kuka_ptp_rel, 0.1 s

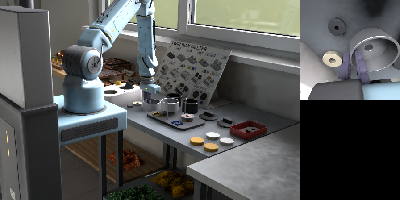R joints -14 47 5 121 -22 15 32, 468 136 30, 0 0 -100, -1 -100 0, 11. Torso joints 510. Base. Camera -598 -1191 556, 61 74 -29, 78 -63 2

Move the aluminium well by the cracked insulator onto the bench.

PTP_REL {A1 0.18, A2 -0.95, A3 0.36, A4 0.16, A5 -0.03, A6 0.94, A7 -0.36}
GRIP(18.3)
